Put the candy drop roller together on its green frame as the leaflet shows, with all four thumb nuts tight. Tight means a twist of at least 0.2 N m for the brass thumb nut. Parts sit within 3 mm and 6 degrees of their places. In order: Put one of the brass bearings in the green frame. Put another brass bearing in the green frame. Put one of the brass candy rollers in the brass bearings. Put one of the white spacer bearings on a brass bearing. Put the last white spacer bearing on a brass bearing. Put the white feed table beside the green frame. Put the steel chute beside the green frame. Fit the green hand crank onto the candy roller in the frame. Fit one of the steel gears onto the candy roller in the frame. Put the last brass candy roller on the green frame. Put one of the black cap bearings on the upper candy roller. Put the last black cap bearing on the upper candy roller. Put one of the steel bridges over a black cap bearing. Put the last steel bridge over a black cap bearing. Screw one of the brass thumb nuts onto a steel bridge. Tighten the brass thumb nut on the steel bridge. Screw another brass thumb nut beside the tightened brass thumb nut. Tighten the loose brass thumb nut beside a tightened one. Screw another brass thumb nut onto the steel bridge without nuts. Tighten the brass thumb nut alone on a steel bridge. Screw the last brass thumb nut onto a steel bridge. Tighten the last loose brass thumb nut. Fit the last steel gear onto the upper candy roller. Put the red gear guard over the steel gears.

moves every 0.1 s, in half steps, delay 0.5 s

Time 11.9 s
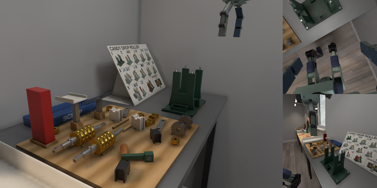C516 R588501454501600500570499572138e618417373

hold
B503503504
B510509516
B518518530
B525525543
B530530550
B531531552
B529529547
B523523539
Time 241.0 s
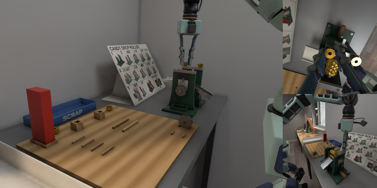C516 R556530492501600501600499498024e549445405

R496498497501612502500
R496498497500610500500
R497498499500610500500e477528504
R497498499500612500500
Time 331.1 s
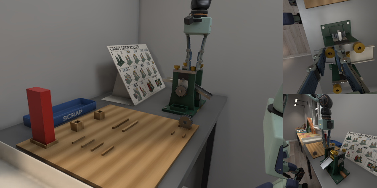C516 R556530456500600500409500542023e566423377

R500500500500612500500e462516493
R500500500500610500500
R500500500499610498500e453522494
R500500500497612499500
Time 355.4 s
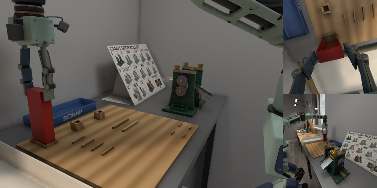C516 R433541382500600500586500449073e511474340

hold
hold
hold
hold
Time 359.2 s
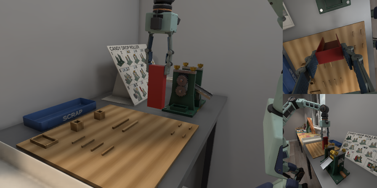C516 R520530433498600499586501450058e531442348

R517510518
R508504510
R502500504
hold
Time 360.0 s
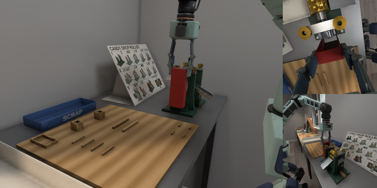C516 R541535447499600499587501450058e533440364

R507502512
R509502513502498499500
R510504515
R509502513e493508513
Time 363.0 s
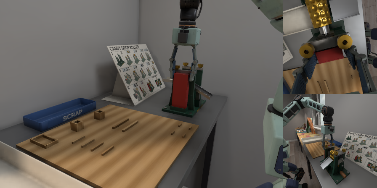C516 R545539454499600500587501451068e531443371

R436446471
R443456474
R452466479
R467476486
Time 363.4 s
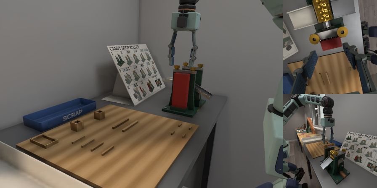C516 R541525452499600500587501450068e534439367

R481486490
R491494496
hold
hold
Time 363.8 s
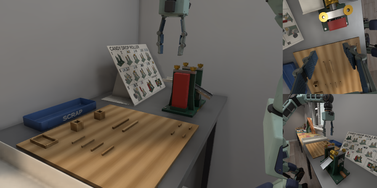C516 R529514447499600500587501450068e534438359

hold
hold
hold
hold
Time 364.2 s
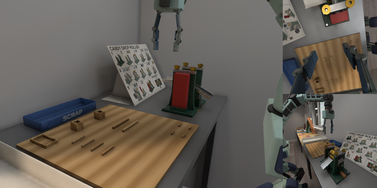C516 R525511445499600500587501450068e534438357

hold
hold
hold
hold
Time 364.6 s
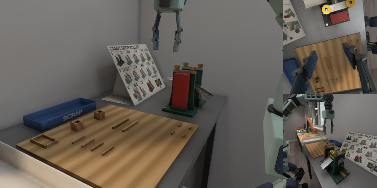C516 R525511445499600500587501450068e534438357

hold
hold
hold
hold
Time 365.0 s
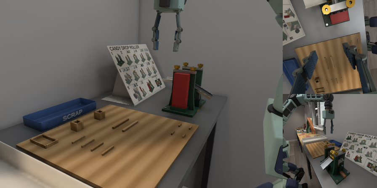C516 R525511445499600500587501450068e534438357

done
